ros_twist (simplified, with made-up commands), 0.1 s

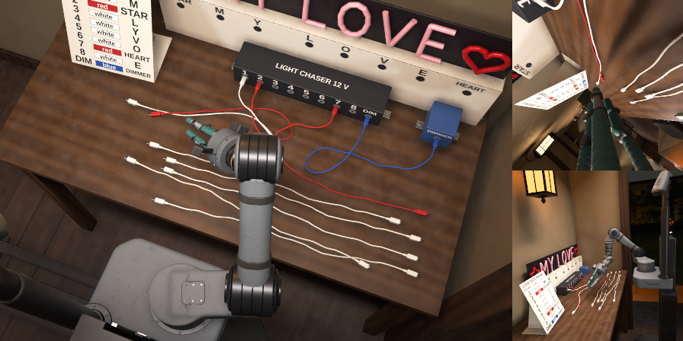R 492 164 117, 39 77 -50, -21 -46 -86, 26. Base. Camera -74 -238 1522, 34 14 -93, 35 -94 -1

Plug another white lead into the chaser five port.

twist: {linear: {x: -0.092, y: 0.070, z: -0.053}, angular: {x: 0.02, y: 0.04, z: 0.66}}
gripper: {position: 0.026}
cmd_vel: {linear: {x: 0.000, y: 0.000}, angular: {z: 0.00}}
